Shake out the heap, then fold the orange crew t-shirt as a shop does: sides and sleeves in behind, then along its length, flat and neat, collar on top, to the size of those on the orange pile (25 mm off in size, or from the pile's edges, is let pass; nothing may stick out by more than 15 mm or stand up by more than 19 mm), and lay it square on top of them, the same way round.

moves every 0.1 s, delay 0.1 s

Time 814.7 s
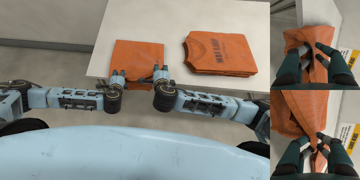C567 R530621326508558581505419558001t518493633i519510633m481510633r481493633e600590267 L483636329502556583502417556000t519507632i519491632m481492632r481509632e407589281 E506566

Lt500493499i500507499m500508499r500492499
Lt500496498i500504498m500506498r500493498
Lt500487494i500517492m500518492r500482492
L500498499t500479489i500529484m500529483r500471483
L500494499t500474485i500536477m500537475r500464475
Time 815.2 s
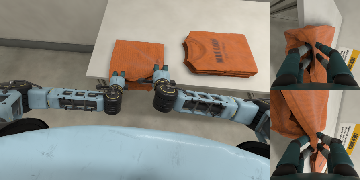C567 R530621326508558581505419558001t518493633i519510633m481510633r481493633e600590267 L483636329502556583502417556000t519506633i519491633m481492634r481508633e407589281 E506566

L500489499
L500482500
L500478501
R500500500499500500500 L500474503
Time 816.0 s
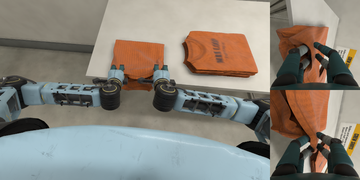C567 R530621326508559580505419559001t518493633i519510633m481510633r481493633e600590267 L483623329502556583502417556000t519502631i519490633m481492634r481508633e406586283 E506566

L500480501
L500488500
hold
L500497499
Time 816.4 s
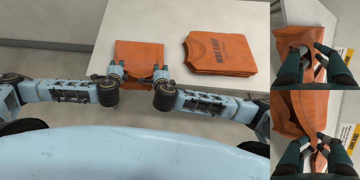C567 R530621326508559580505419559001t518493633i519510633m481510633r481493633e600590267 L483617330502556583502417556000t519502631i519490633m481492634r481508633e406584284 E506566

hold
hold
hold
hold
hold
L500500499
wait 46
R500498500t500522487i500467479m500467479r500533478
R500497500t500510493i500482489m500482489r500517488
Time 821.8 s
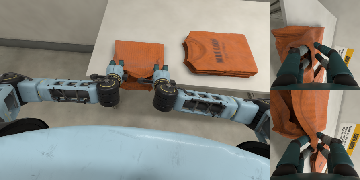C567 R530621326508559580505419559001t518493633i519510633m481510633r481493633e600590267 L483617330502556583502417556000t519502631i519490633m481492634r481508633e406584284 E506566

R501496501t500496497i500500496m500500496r500497496
R501496501t500491499i500507498m500507498r500490498
R501496502t500490500i500509499m500509499r500489499
R500496501r500491500
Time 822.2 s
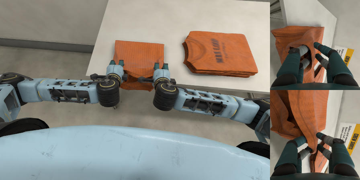C567 R530620326508559580505419559009t518487631i519512630m481512630r481488631e600589267 L483617330502556583502417556000t519502631i519490633m481492634r481508633e406584284 E506566

R500496501t500498500i500503500m500504500r500496500
R500495500m500501500r500499500
R500494499r500501500
R500492497t500504499i500494499m500494499r500507498
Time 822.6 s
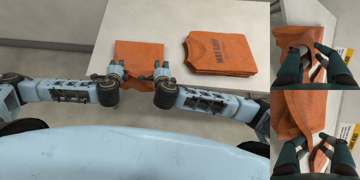C567 R530619327508559580505419559019t518482631i519517631m481518631r481482631e600589267 L483617330502556583502417556000t519502631i519490633m481492634r481508633e406584284 E506566

R500490496t500508497i500489496m500488496r500512496
R500489496t500508497i500488496m500487496r500513496
R500489497t500505499i500493498m500493498r500507498e500496505
R499490497t500501500i500499500m500499500r500501500
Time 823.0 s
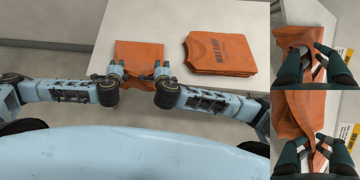C567 R530615326508559580505419559001t518490628i519508627m481508628r481492628e601589268 L483617330502556583502417556000t519502631i519490633m481492634r481508633e406584284 E506566

Rt500499501i500503502m500501501r500499501
R500496499t500498501m500502501r500498501
Ri500504502m500503501r500498501
Rt500498501m500503501r500498501
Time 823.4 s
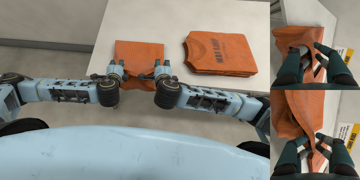C567 R530613326508559580505419559004t518489629i519509629m481509629r481491629e601588269 L483617330502556583502417556000t519502631i519490633m481492634r481508633e406584284 E506566

Ri500503501r500498501
Rm500502501r500498501
Rt500495501i500506501m500506501r500493501
Rm500506501r500494501
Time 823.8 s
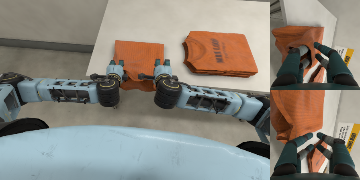C567 R530613326508559580505419559008t518488630i519512630m481512630r481489630e601588269 L483617330502556583502417556000t519502631i519490633m481492634r481508633e406584284 E506566

hold
Rm500502501
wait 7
R499501493502500500500t500493500i500507500m500507500r500492500 L500499499
R498504486505500500500t500484500i500516500m500516500r500483500 L500498500
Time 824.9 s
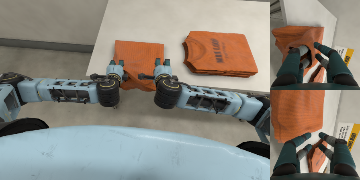C567 R530613326508559580505419559017t518483631i519517631m481517631r481483631e601588269 L483617330502556583502417556000t519502631i519490633m481492634r481508633e406584284 E506566

R497508476508500500500r500485500 L500496500
R496511470510500499500 L500495500
R495514468511500499500 L500494500
R494515469511500499500i500502500e494513489 L501494500
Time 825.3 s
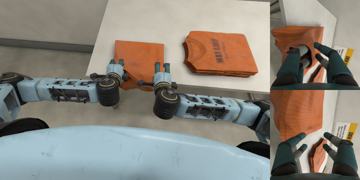C567 R529615320508553584505415553047t518468631i519531631m481531631r481469631e601590266 L483616330502556583502417556000t519502631i519490633m481492634r481508633e406584284 E506566

R494516472512500499500e493512491 L501494501
R494517476512500499500e492512492 L501495501
R494519481512500499500e490511492 L500494501
R493520484511500499500 L500494500
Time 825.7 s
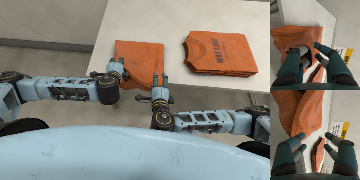C567 R527620311508541591504409541049t518467631i519533631m481533631r481467631e599594262 L483614331502556583502417556000t519502631i519490633m481492634r481508633e406584285 E506566

R494521486512500499500 L500494500
R494522487512500499500 L501494501
R494524489512500499500 L501494501
R493525490511500499500 L501493501
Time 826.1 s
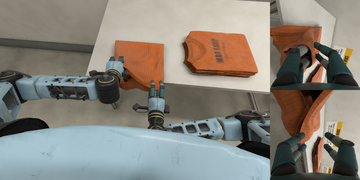C567 R525627307509528596503404528049t518467631i519533631m481533631r481467631e595598260 L483613331502556583502417556000t519502631i519490633m481492634r481508633e406583286 E506566

R493527492511500499500 L501493500
R494527494511499499500e484514487 L501493500
R495524495509499499500e486512487 L501495500
R496519497507499499500 L501496500
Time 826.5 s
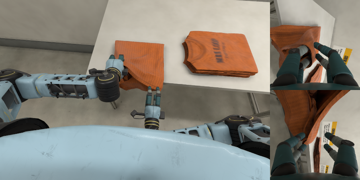C567 R523635304510515598502401515049t518467631i519533631m481533631r481467631e590603257 L484611332502556583502417556000t519502631i519490633m481492634r481508633e406583286 E506566

R498512497 L501497500
R499506498502500500500
hold
hold
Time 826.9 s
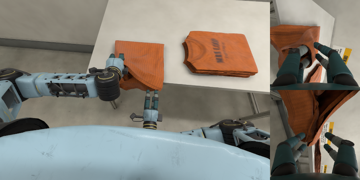C567 R522640303509508599501400508049t518467631i519533631m481533631r481467631e587605254 L484610332502556583502417556000t519502631i519490633m481492634r481508633e407583287 E506566

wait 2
R501499500500500503500t500505500i500495500m500495500r500505500
R502498500501500506500t500505499i500492499m500492498r500508499
R503497502501500510500t500504500i500496500m500496500r500504500
R504497503501500514500t500507499i500489498m500489498r500511498
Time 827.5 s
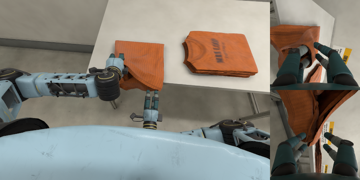C567 R522640304509508599504400508043t518471631i519530631m481530631r481471631e587605254 L484610332502556583502417556000t519502631i519490633m481492634r481508633e407583287 E506566

R504496505501500516500t500500501i500500501m500500501r500500501
R505496507502500517500i500502501r500498501
R504496509502500517500
R504497510502500517500
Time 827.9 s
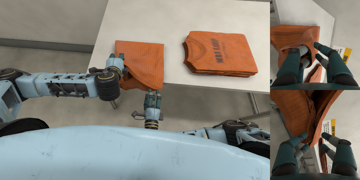C567 R523639305508509599520402507036t518473631i519526631m481525631r481475631e589604254 L484610332502556583502417556000t519502631i519490633m481492634r481508633e407583287 E506566

R504498511501500513500i500501500r500499500
R503498513501500509500
R503499516e502496509
R502499519
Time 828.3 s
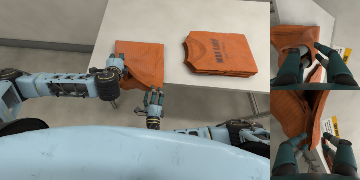C567 R525639309506508599536407506040t518472631i519528631m481527631r481472631e591603254 L484610332502556583502417556000t519502631i519490633m481492634r481508633e407583287 E506566

R502499519500500501500
R501499516
R501499510
hold
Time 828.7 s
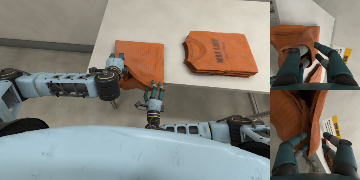C567 R525638315506508599538408505040t518472631i519528631m481527631r481472631e591602257 L484610332502556583502417556000t519502631i519490633m481492634r481508633e407582287 E506566

hold
hold
hold
R500499500t500506500i500495500m500494500r500505500
R500499501
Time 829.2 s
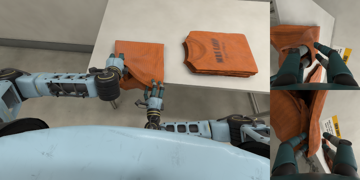C567 R525638317506508599538408505040t518472631i519528631m481527631r481472631e591602257 L484610332502556583502417556000t519502631i519490633m481492634r481508633e407583287 E506566

R500498502t500506500i500495500m500494500r500505500
R500498503t500506500i500495500m500494500r500506500
R500498503t500506500i500495500m500494500r500505500
Rt500506500i500495500m500494500r500506500
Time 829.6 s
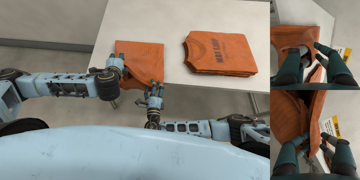C567 R525638318506508599538408505025t518480631i519522631m481520631r481479631e591602257 L484610332502556583502417556000t519502631i519490633m481492634r481508633e407583287 E506566

R501499502t500506500i500495500m500494500r500506500
Rt500506500i500495500m500494500r500505500
Rt500506500i500495500m500494500r500506500
R500500500t500506500i500495500m500494500r500506500
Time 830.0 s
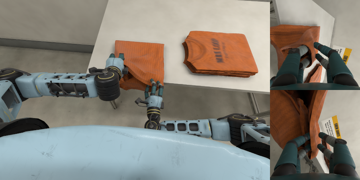C567 R525638319506508599538408505012t518487632i519516631m481513631r481485631e591601258 L484610332502556583502417556000t519502631i519490633m481492634r481508633e407583287 E506566

Rt500506500i500495500m500494500r500506500
Rt500506500i500495500m500494500r500506500
Rt500506499i500495500m500493499r500506499
Rt500506499i500495500m500493499r500507499
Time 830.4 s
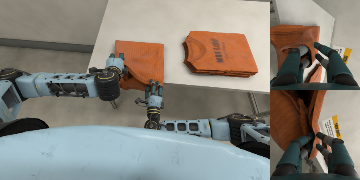C567 R525638319506508599538408505000t518494632i519511631m481508632r481489632e591601258 L484610332502556583502417556000t519502631i519490633m481492634r481508633e407583287 E506566

Ri500494500m500492499r500508499
Rt500505498i500492497m500491496r500509496
Rt500513493i500479489m500478488r500522489
Rt500521488i500468481m500468479r500533480
Rt500522486i500466478m500465476r500536477
hold
Rr500535477
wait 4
R501496499499499499500
R501493499497499497500
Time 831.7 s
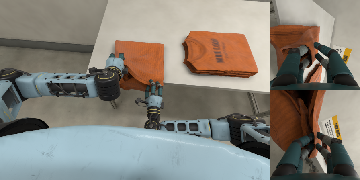C567 R525638319506508599538408506000t518498631i519509632m481507633r481490633e591602258 L484610332502556583502417556000t519502631i519490633m481492634r481508633e407583287 E506566

R502488500494498495500
R502485501492498493500
R502482502491497492500
R502480503490497491500e513487508
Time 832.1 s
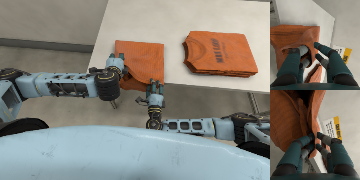C567 R526635319505514599533406512000t518498631i519509632m481507633r481490633e594600258 L484610332502556583502417556000t519502631i519490633m481492634r481508633e407583287 E506566

R502480503490497491500
R503480503490497492500t501521487
R503480504489498493500
R503479505489499493500
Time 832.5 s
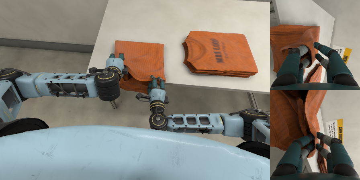C567 R526629320503525597523406524000t518498631i519509632m481507633r481490633e598596260 L484610332502556583502417556000t519502631i519490633m481492634r481508633e407583287 E506566

R503479506488499493500
R502478506488499494500
R502478507488499494500
R502478508488499494500e501488515
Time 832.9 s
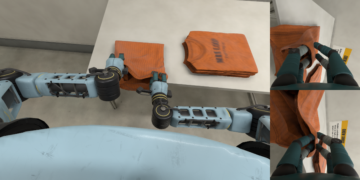C567 R527623322504538593516408537000t518498631i519509632m481507633r481490633e600593263 L484610332502556583502417556000t519502631i519490633m481492634r481508633e407583287 E506566

R502479508488499494500e500488517
R502479509488499494500
R502482507490499495500
R502485506492499496500
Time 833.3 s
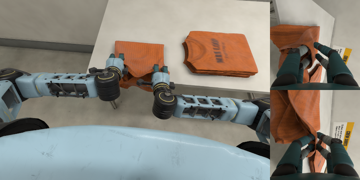C567 R528616325506550587509413549000t518498630i519509632m481507633r481490633e600589268 L484610332502556583502417556000t519502631i519490633m481492634r481508633e407583287 E506566

R501490503495499497500
hold
hold
hold
